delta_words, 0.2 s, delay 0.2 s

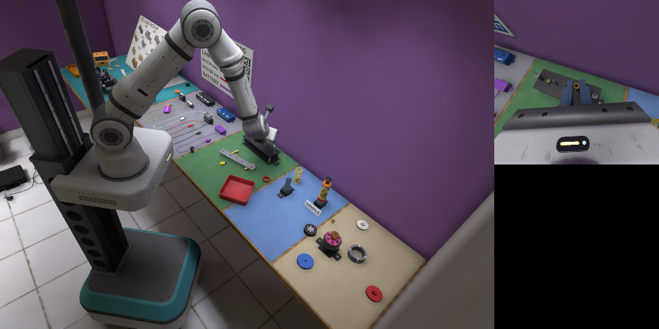R 136 741 991, 32 68 66, 90 0 -44, 11. Base. Camera 853, 4 67 74, 100 -7 0

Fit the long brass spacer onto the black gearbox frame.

R right 3 down 9 away 1 close 3 B500500500
